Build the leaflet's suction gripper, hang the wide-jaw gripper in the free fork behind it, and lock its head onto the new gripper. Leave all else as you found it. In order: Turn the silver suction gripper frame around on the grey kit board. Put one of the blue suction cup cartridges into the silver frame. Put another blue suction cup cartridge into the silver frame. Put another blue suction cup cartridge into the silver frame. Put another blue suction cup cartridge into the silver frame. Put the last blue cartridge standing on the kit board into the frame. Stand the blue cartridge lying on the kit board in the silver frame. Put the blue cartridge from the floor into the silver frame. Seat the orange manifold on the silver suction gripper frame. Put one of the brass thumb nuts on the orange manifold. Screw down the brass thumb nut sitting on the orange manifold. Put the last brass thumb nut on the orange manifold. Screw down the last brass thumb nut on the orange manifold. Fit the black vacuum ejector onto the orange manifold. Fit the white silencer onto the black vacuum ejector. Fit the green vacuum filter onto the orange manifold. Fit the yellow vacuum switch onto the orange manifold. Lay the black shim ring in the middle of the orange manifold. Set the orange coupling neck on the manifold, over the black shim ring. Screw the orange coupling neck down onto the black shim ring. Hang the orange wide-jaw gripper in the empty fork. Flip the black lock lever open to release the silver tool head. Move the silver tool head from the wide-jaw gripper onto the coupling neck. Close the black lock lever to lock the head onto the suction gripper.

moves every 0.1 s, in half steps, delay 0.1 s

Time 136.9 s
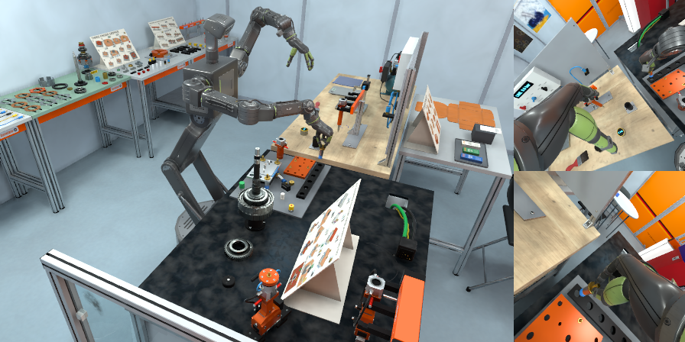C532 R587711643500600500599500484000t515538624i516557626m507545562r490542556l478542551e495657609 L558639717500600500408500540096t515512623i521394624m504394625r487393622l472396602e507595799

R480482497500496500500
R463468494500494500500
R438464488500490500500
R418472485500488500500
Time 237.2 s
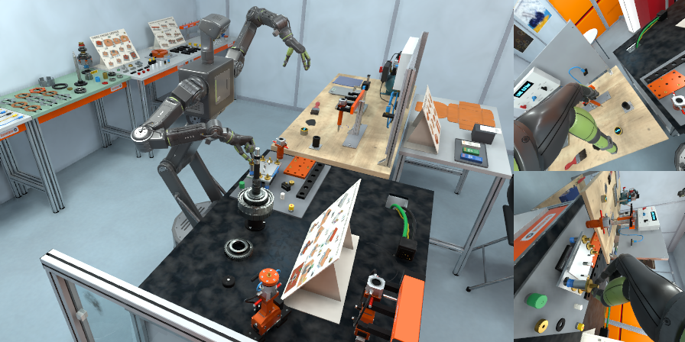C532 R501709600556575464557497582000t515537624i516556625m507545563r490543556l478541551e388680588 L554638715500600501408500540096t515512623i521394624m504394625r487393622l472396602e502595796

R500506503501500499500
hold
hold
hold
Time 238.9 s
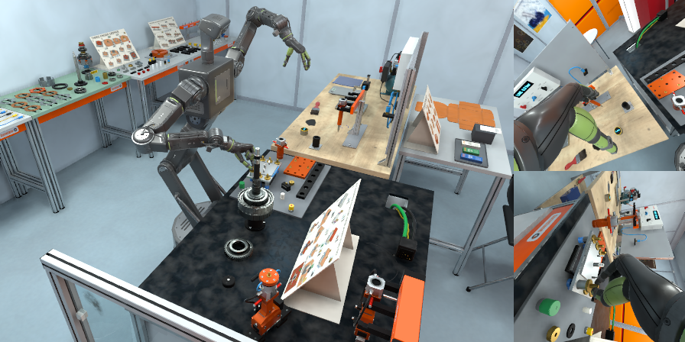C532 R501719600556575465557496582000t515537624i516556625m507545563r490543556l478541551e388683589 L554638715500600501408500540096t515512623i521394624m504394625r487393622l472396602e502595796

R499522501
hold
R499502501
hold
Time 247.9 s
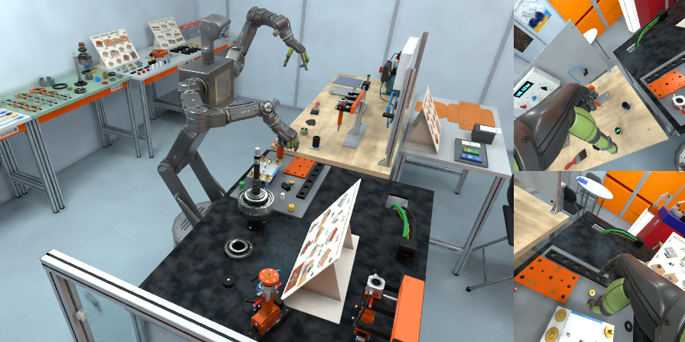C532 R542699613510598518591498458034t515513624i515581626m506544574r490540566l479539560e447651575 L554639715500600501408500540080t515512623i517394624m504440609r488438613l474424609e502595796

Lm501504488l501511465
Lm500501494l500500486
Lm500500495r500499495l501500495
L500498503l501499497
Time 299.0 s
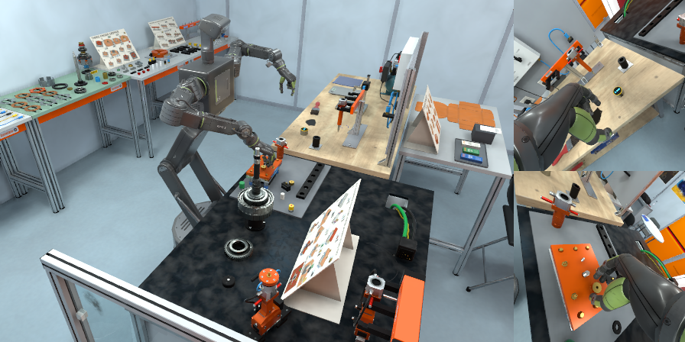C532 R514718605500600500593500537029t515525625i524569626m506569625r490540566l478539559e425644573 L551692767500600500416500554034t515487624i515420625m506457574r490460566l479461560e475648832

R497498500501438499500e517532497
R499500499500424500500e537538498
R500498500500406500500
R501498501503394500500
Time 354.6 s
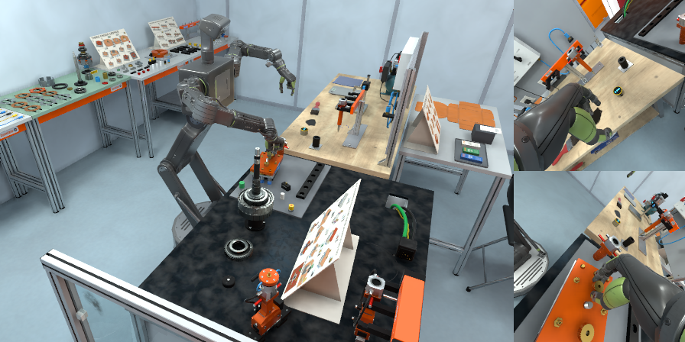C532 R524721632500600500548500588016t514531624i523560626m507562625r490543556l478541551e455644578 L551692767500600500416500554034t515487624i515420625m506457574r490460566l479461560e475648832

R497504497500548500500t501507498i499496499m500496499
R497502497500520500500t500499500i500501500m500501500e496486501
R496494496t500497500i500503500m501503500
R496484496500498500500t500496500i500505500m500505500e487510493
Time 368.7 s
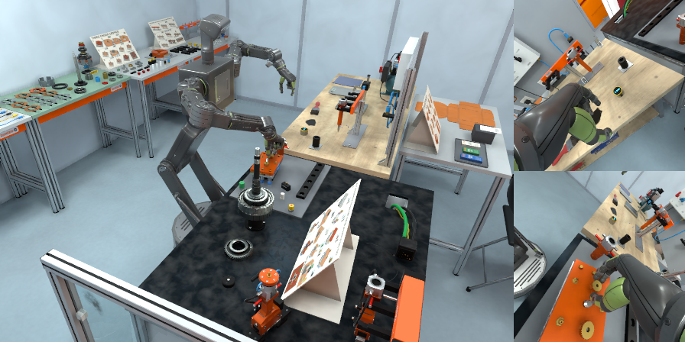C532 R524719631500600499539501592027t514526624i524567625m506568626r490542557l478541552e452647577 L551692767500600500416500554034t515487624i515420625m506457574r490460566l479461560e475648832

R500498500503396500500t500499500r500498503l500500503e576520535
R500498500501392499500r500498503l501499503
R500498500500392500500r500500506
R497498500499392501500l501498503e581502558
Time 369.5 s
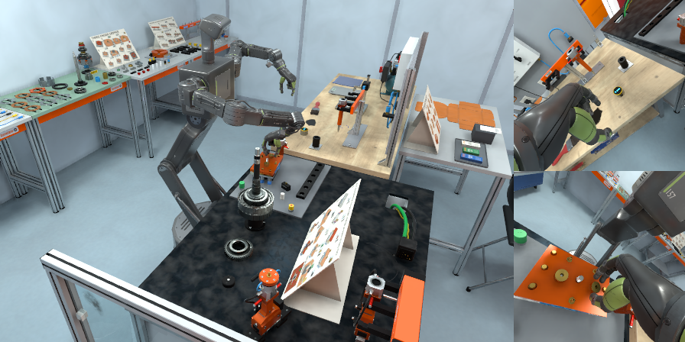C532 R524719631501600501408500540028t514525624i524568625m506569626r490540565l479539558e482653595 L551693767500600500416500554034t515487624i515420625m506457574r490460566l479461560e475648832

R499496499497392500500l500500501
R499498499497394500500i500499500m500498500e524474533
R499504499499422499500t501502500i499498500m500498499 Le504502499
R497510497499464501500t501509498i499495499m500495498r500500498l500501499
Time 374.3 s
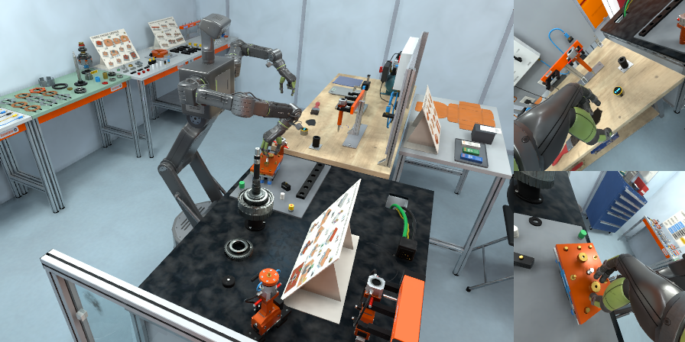C532 R525719632500600500410500456027t515526624i524568625m507568625r490540566l478539559e490648604 L551693767500600500416500554034t515487624i515420625m506457574r490460566l479461560e475648832

R497508497500494500500t500503500i500496500m500496500
hold
Rt500503500i500496500m500495500
R497498500500500500500t500498500i500496500m499500500
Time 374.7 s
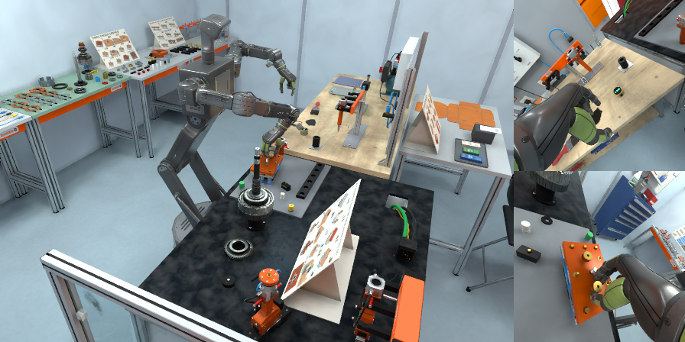C532 R525721631500600500413500451020t515529624i524564625m507564625r490540566l478539559e490647605 L551692767500600500416500554034t515487624i515420625m506457574r490460566l479461560e475648832

Ri500496500m500501500
Rt500499500i500501500m500499500
R499498499500504500500t500507499i499498499m500496499r500500499
R499498499499538499500t501514497i499495498m500493497r500500497l501500497e497502497
R499498499499578499500t501515496i499493498m500492497
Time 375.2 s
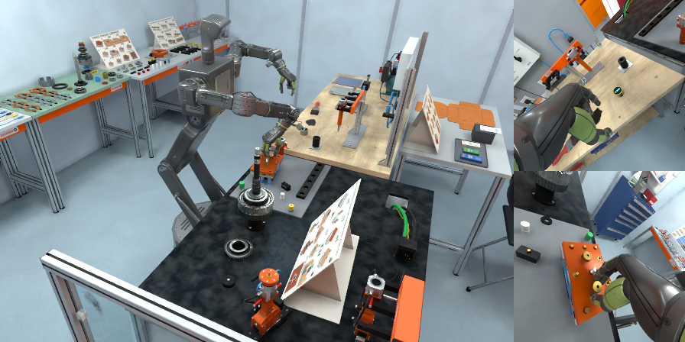C532 R525721631500600500412500452020t515528624i524563625m506563625r490540566l478539559e490647605 L551692767500600500416500554034t515487624i515420625m506457574r490460566l479461560e475648832

R497498497500600500500r500500497
R497498497501604499500m499492497r500500497l501501497e472512466
R497500497500604497500t502515496i498492498m499490497
R496498499499604499500t503517495i498491497m499490496r500500497
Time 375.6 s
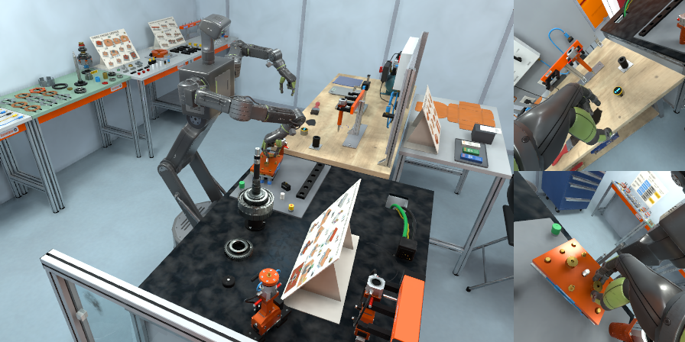C532 R525721631500600500400500507017t515531624i524562625m507563625r490540562l479539556e487651600 L551692767500600500416500554034t515487624i515420625m506457574r490460566l479461560e475648832

R496500499501604499500t503518494i498490497m500489495r500500497l500500498e446504447
R497500497501604499500t503519494l500500498
R497500497499604499500m500490496r500501498
R496500499499604499500l500501499e420492447
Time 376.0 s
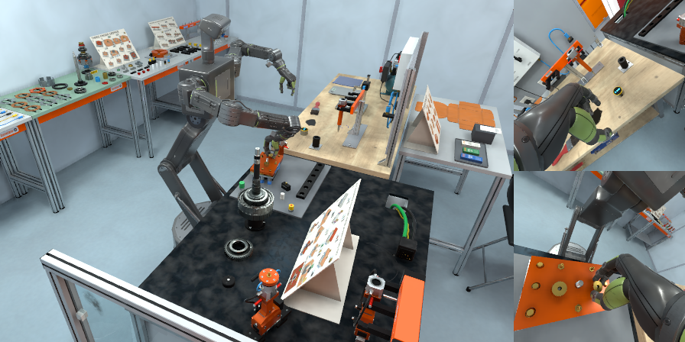C532 R525721631500600500442500581016t515531624i524561625m506562625r490540559l479540553e475652589 L551692767500600500416500554034t515487624i515420625m506457574r490460566l479461560e475648832

R496500499500604497500
R496500499500604497500r499501499l500501499e423478461
R494500497500596497500
R496500499499588499500e451462484
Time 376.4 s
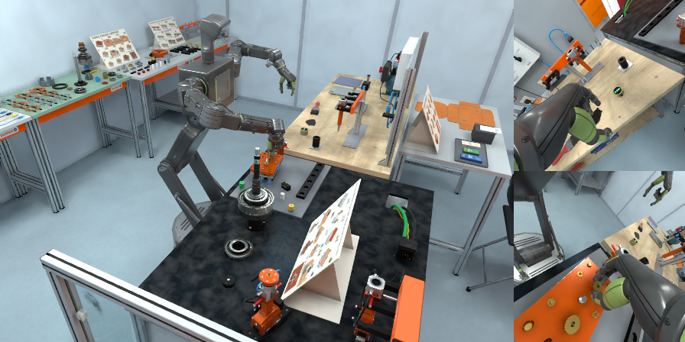C532 R524720631500600499516501599016t515531624i524561625m506562625r490541557l479541552e459649579 L551692767500600500416500554034t515487624i515420625m506457574r490460566l479461560e475648832

R496500499499568499500t501510497i499495498m500494498
R496500499500536497500t500501500i500499500m500499500
R496498499t500498500i500502500m500502500
R496492499t500496500i500504500m500504500
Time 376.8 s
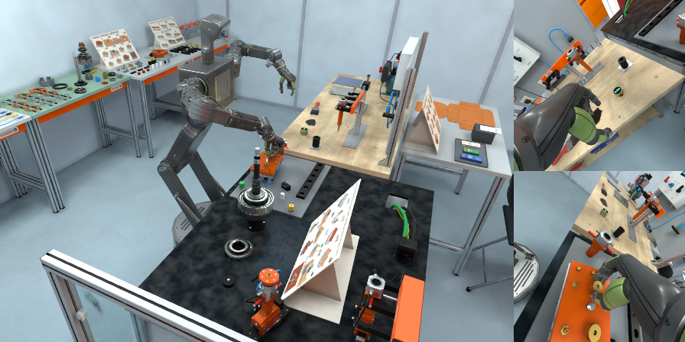C532 R524720631500600500560500580017t515530624i524562625m507563626r490542557l479541551e451642577 L551692767500600500416500554034t515487624i515420625m506457574r490460566l479461560e475648832

R497488497499484501500t500496500i500504500m500504500
R497490497500450500500t500497500
R497496500500420500500
R499498501500404500500i500501500r500500501l500500501e561532522
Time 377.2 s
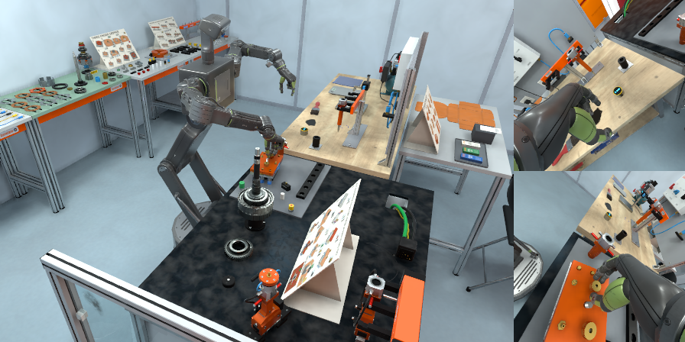C532 R524719631500600499553501585025t515526624i524566625m507567626r490542557l479541551e452645577 L551692767500600500416500554034t515487624i515420625m506457574r490460566l479461560e475648832

R500498500501396501500m500501499r500500502
R500498500501394501500i500502500l500499504e586516545
R500498500501394501500m500501500r500499506
R500496500500392500500t500499500e581506558
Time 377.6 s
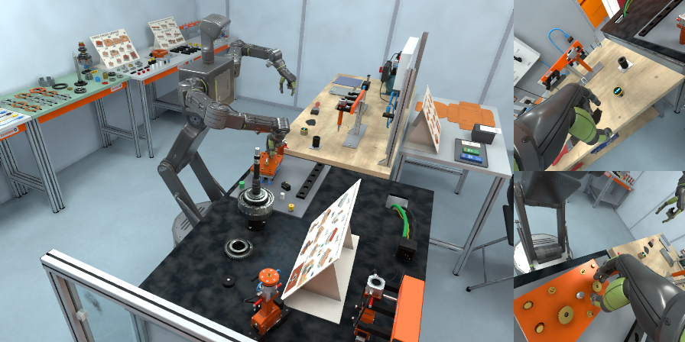C532 R524719631500600500484500599027t515526624i524567625m507568625r490541558l478541552e467651583 L551692766500600500416500554034t515487624i515420625m506457574r490460566l479461560e475648832

R497498500500392500500r500500504l500500502
R499498499499394499500r500500502e566494559
R499500499497394500500r500500502l500500502
R499498499497392500500e547488552
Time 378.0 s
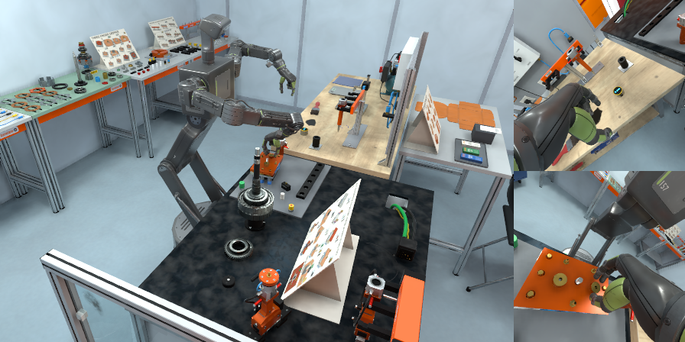C532 R524719631501600501413500550029t514525624i524569625m507569625r490541564l478540556e482651595 L551692767500600500416500554034t515487624i515420625m506457574r490460566l479461560e475648832

R499498499499392501500l501500502
R499498499499394499500r500500501e525480531
R497500500499402499500l501499502 Le504504499
R499504499500438500500t501505499i499497499m500497499r500500499l500499500
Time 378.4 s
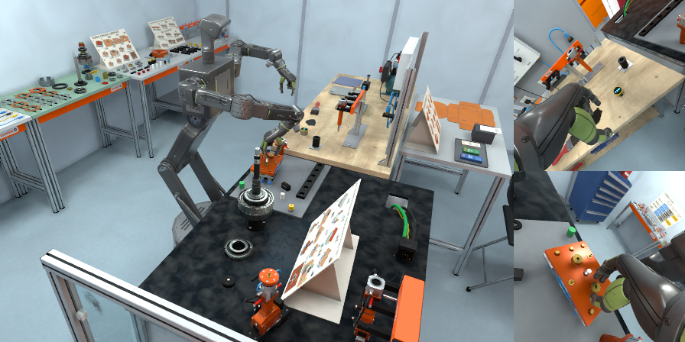C532 R525719632500600500404500473029t514525624i524569625m507569625r490541566l478540559e489649603 L551692767500600500416500554034t515487624i515420625m506457574r490460566l479461560e475648832

R499512499499476501500t501504500i500495500m500495500r500499500l500499501
Rm500495500
R496502499500498500500t500502501i500497500m500496500r500500501
Rt500502501i500495500m500495500
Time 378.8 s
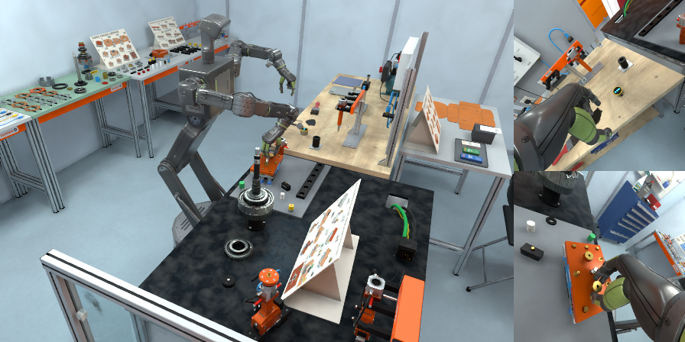C532 R525721632500600500415500447021t515528624i524565625m507565625r490540566l478539560e490648605 L551692767500600500416500554034t515487624i515420625m506457574r490460566l479461560e475649832

Rt500498500m499500500
R499498499i500498500m500501500
Rt501510498i499498499m500496498r500500499l501500499
R499500499499508499500t501515497i499496498m500493498r500500497l501500497
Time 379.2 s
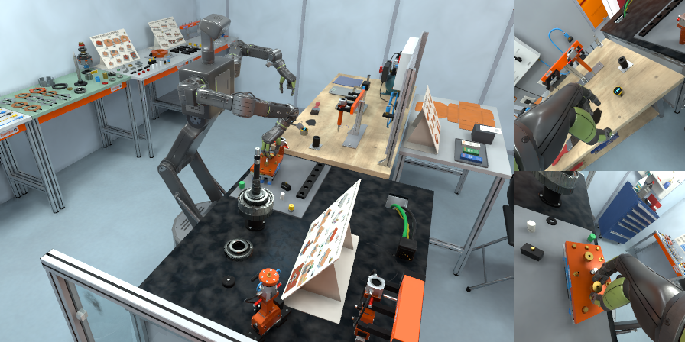C532 R524721631500600500416500446021t515527624i524562626m506564625r490540566l478539560e490648604 L551692767500600500416500554034t515487624i515420625m506457574r490460566l479461560e475649832

R497500500499546499500t501515496i499494498m500492497e497504497
R497498500501588499500t501514496i499493498r500500497l501500497
R497498497501608499500r500500497l501500497
R497500497500610500500t501516495i498492497m499491496r500500497e475518469
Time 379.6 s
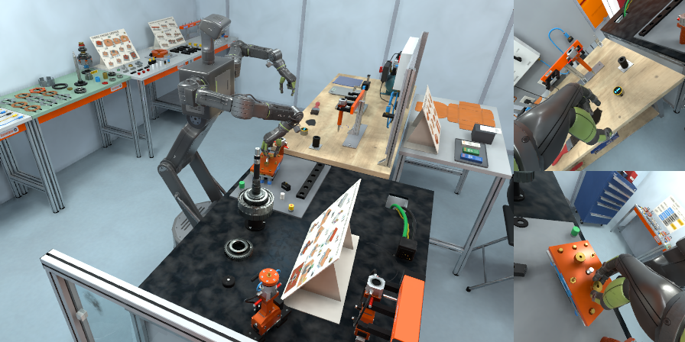C532 R525721631500600500401500487017t515531624i524562625m507563625r490540563l479539556e489650603 L551692767500600500416500554034t515487624i515420625m506457574r490460566l479461560e475649832

R496500499499610499500t501517495m499490496r500500497l500500498
R496500499500610497500t502519494i498491497m499489496r500500497l500500498e451506450 Le500498500
R496500499501610499500t502520493l500501498
R497500500500610500500r500501498l500501498e432502441
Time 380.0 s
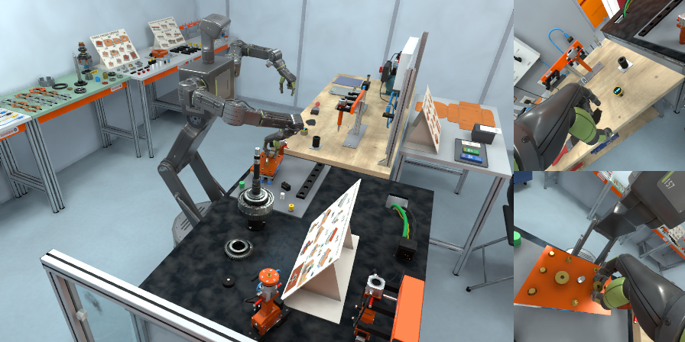C532 R524721631500600499417501556016t515531624i523561625m506563625r490540560l479539554e481652594 L551692767500600500416500554034t515487624i515420625m506457574r490460566l479461560e475648832

R497500500499612499500r500501498
R496500499499610499500e416486448
R496500499500610497500r500501499l500501499
R497500497500608497500e418476462
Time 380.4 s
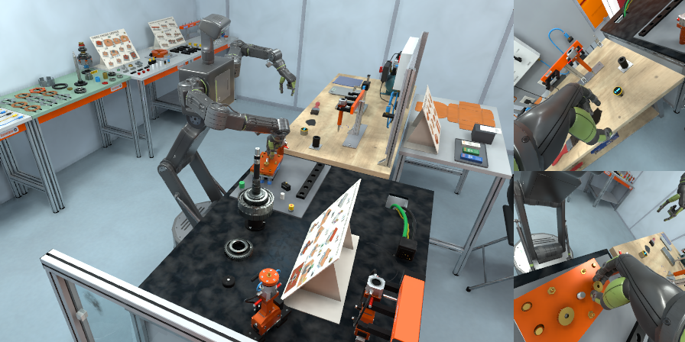C532 R524721631500600499485501599016t515531624i523561625m506563625r490540557l479540552e465651582 L551692767500600500416500554034t515487624i515420625m506457574r490460566l479461560e475648832

R497500497500596497500
R497502497499584499500m500489495r499501499l500501499
R497500497500572500500t501514496i499493498m500492497l500501500e482442501
R497500497500542500500t500504499i500498499m500498499r501500500l500500501
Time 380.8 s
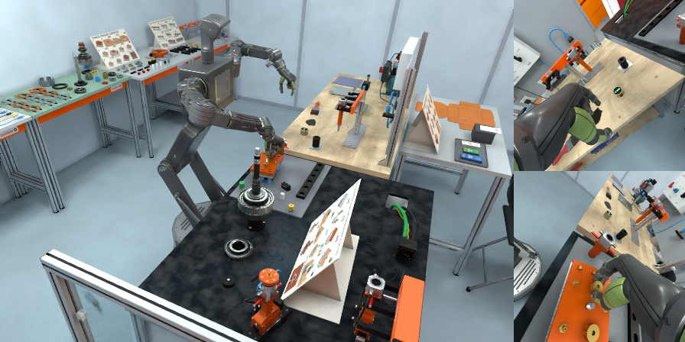C532 R524721631500600499560500580016t515531624i523562625m506563625r490542556l478541551e451645577 L551692767500600500416500554034t515487624i515420625m506457574r490460566l479461560e475648832

R497498497500516500500t500499500i500501500m500501500r501499501l500499501e494486500
R497494497t500497500i500503500m500503500
R497488497500494500500t500495500i500505500m500505500e493516496
R499490499499466499500t500495500i500505500m500504500r500499502l501499503e494548491
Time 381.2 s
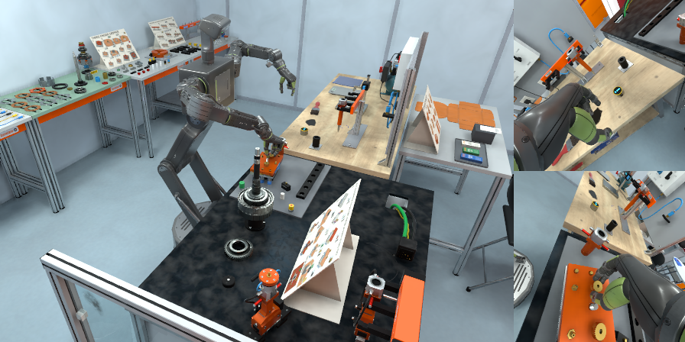C532 R524720631500600500570500572021t515529624i524565625m506566626r491541557l478541552e450640577 L551692767500600500416500554034t515487624i515420625m506457574r490460566l479461560e475648832

R497496500500438500500t500497500r499499506e510572496
R499498499500422500500r499500504e530568505
R499498499500408500500r500499503l501498503
R500498500501400501500r500500502
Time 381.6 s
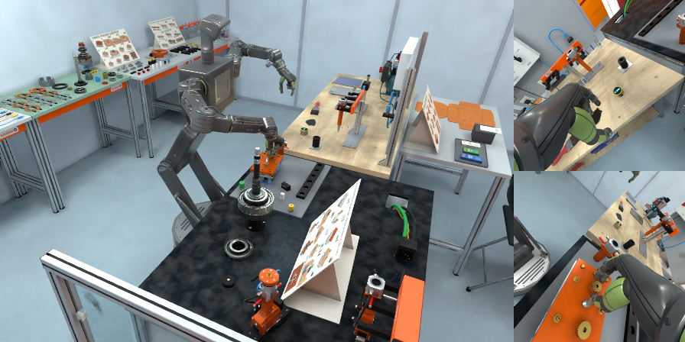C532 R524719631501600499530501595029t515525624i524569625m506569626r490540562l479540555e452652577 L551692766500600500416500554034t515487624i515420625m506457574r490460566l479461560e475649832

R501498501501396501500r500500502l500499503
R500498500500394500500r500500502e587506549
R499498501500394500500r500500502
R500496500499396501500l500501501e580486559
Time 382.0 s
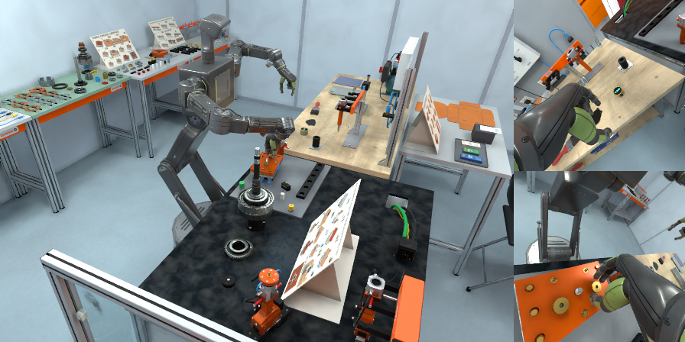C532 R524719631501600500454500589029t515525624i524569625m506569626r490539564l479538558e468657584 L551692767500600500416500554034t515487624i515420625m506457574r490460566l479461560e475648832

R499498499499396501500r500501501
R499496499497396500500l500501501e560484556
R499498499497396500500
R500498497499394499500e542480546
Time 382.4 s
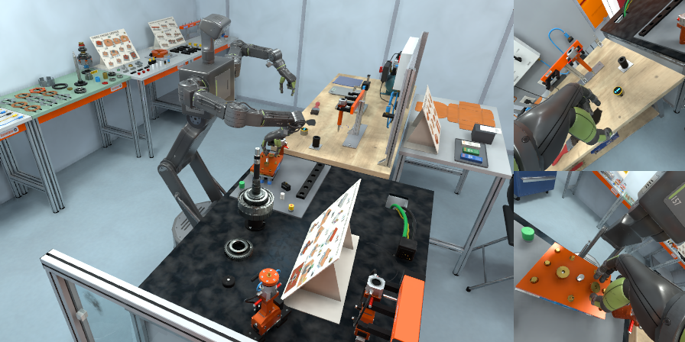C532 R524719632500600501409500541029t515525624i524569625m506569626r490540566l479539559e483655596 L551692767500600500416500554034t515487624i515420625m506457574r490460566l479461560e475648832

R499500499499394499500e533462540
R497500497497412500500t501502500i500499500m500498499
R497506497499452501500t501508498i499496499m500495498r500500499l500500499
R497512497500486500500t500504500i500495500m500495500r499500500l501500500
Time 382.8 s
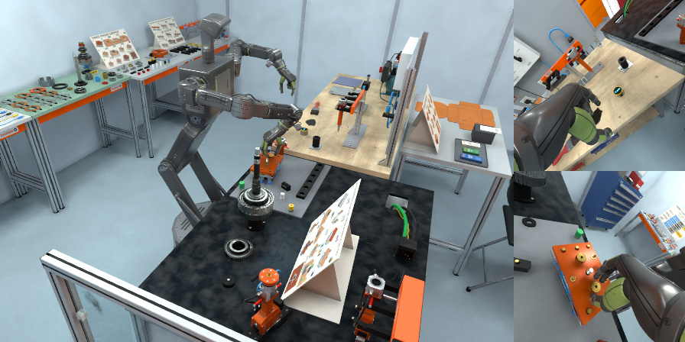C532 R525719632500600500406500465027t515526624i524568625m506568625r490540566l479539559e489649603 L551692767500600500416500554034t515487624i515420625m506457574r490460566l479461560e475648832

R499506499500498500500t500503501m500496501
R496500499499498499500t500496501i500497501m500497501r500500501l500500501
R497498500i500496500m500499500
Ri500495500e500492503
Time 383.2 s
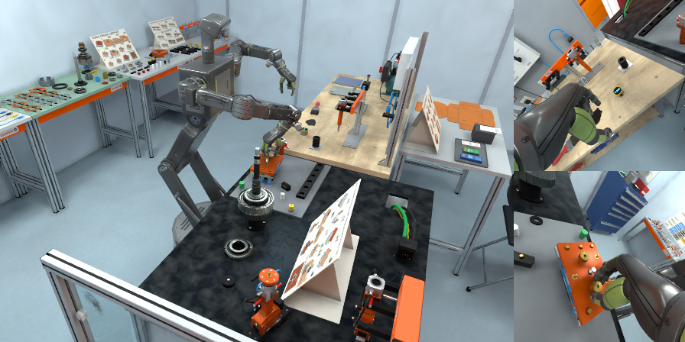C532 R524721631500600500408500462021t515527625i524563626m506564626r490540566l479539560e490650604 L551692767500600500416500554034t515487624i515420625m506457574r490460566l479461560e475648832

Rt500501500i500498500m500499500 Le499504501
Rt501510498i499496498m500495498r500500499l500500499
Rt501517496i499493497m499492497r500500497l501500497
Rt502521493i498489496m499489495
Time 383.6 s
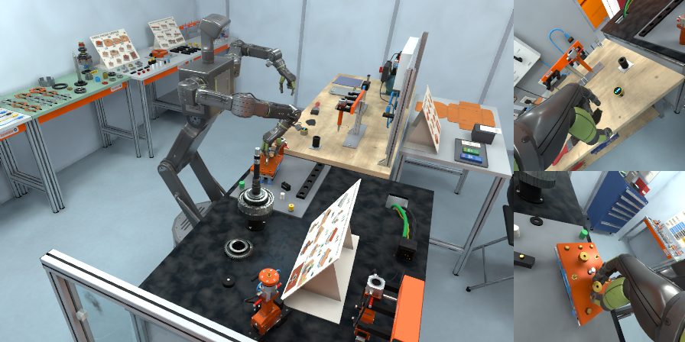C532 R525721632501600499408500462018t515529624i524562625m506563625r490540566l478539559e490648604 L551692767500600500416500554034t515487624i515420625m506457574r490460566l479461560e475648832

R499498499500516500500t501517495i498491497m500491496r500500497l501501497
R496500499500556500500t502518494i498490497m500490496r500500497l501500498
R496500499501590499500r500500497l500500498
R497500497501602499500r500500497l500500498e474518470
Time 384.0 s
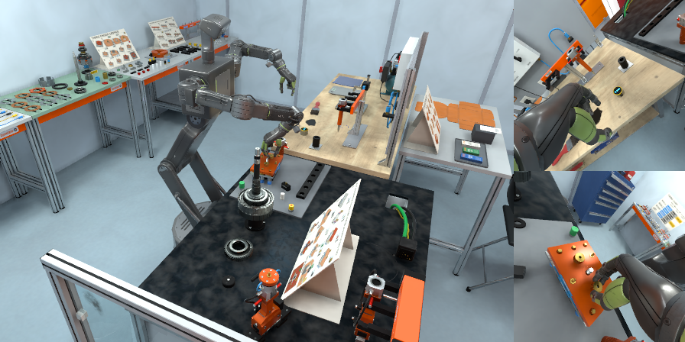C532 R525721631500600499401500488016t515531624i524561625m506562625r490540562l479540556e489650603 L551692767500600500416500554034t515487624i515420625m506457574r490460566l479461560e475648832

R497500497500604500500r500500497l500500498
R496500499500604500500e457510453
R496500499500604497500r500501498l500501498
R496500499500604497500e436500443
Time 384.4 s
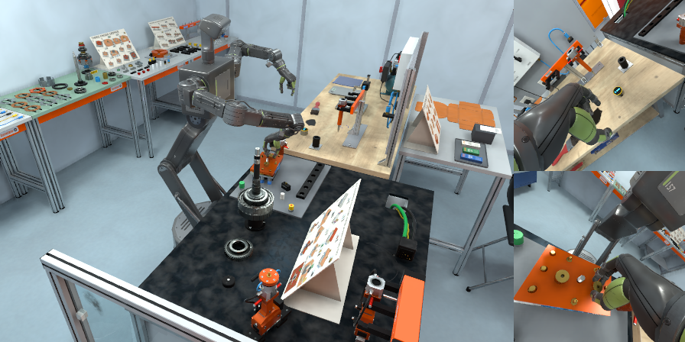C532 R524721631500600499421500561016t515531624i524561625m506562625r491540559l479540553e482653595 L551692767500600500416500554034t515487624i515420625m506457574r490460566l479461560e475648832

R496500499500604500500
R497500497500602500500r499501499l500501499e424494448
R497502497500604497500
R496502499499604499500e419480459
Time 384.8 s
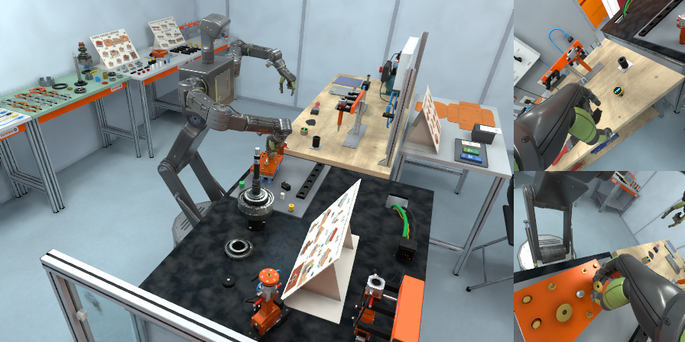C532 R524721631499600500477500597016t515531624i524561625m506562625r490541557l479541552e467653583 L551692767500600500416500554034t515487624i515420625m506457574r490460566l479461560e475648832

R496500499499600499500r500501499 Le499506501
R497502497499590499500e445462481
R497502497499582499500
R496500499500558497500t501508498i499495499m500495499e483454500
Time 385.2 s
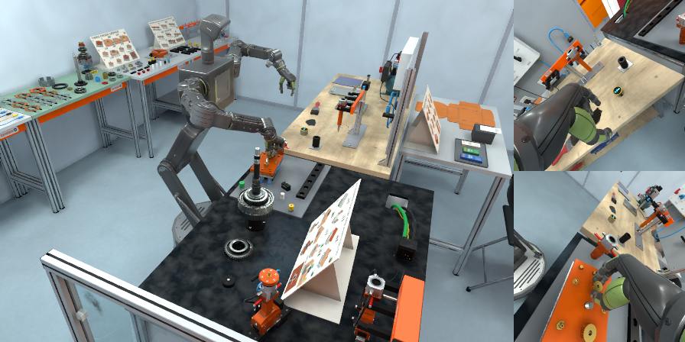C532 R524721631499600500555501584016t515531624i524561625m506563625r490542556l478542551e452647577 L551692767500600500416500554034t515487624i515420625m506457574r490460566l479461560e475649832

R496500499500528497500t500499500i500501500m500501500
R497498497t500498500i500502500m500502500r500499500
R497490497t500496500i500504500m500504500
R497488497499482501500t500496500i500504500m500504500
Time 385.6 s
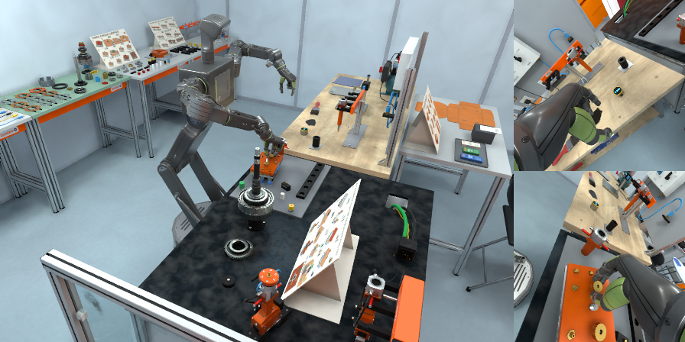C532 R524720631500600500570500571020t515529624i524563626m506565625r490542556l478542551e450641577 L551692767500600500416500554034t515487624i515420625m506457574r490460566l479461560e475648832

R497492497499454501500t500498500
R497498500500436500500
R499498501503422500500i500502500r500500502l500499501
R500498500503408500500t500499501r500500504l500498504e556530521
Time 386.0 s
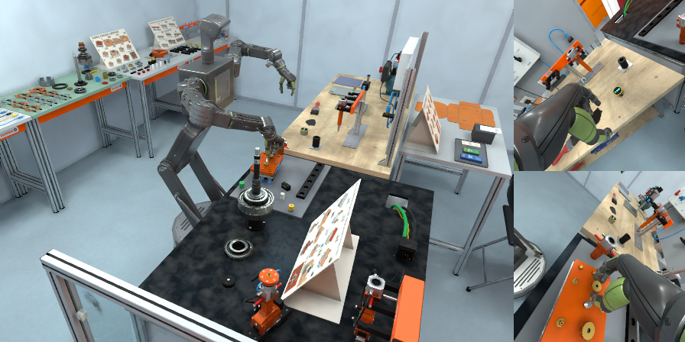C532 R524719631500600499541501591026t515526624i524567626m506568625r490541557l478542551e452646577 L551692767500600500416500554034t515487624i515420625m506457574r490460566l479461560e475648832

R500498500500398500500r500499503l500499503
R500498500500396500500r500499506l501499506
R500498500500396500500l501499504e581510549
R499498499500396500500r500500504l501499504
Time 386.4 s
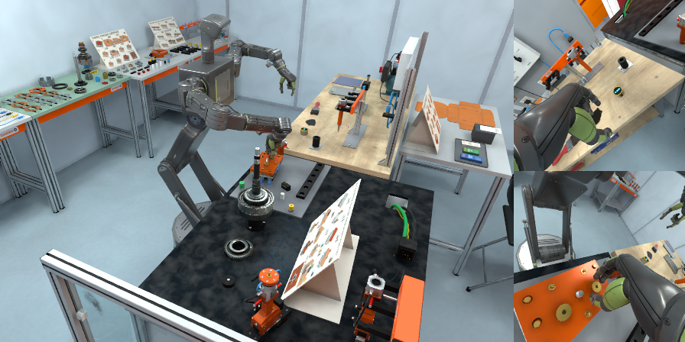C532 R524719631500600500477500597028t515525625i524568626m506568625r490540561l478540555e466652583 L551692767500600500416500554034t515487624i515420625m506457574r490460566l479461560e475648832

R499498499499396501500r500500502e574498559
R499498499499396501500r500500502l500500501
R499496499499396499500e554490553
R499498499499396499500
